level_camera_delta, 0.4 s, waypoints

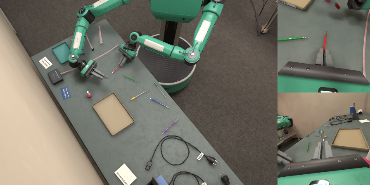R -227 1384 783, 86 10 -49, -50 0 -87, 10. L -119 1456 920, -48 70 -53, -74 0 67, 6. Camera 1472, 0 90 44, 100 0 0

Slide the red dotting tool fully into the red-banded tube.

R500500500500500500498 L508433452474539481494
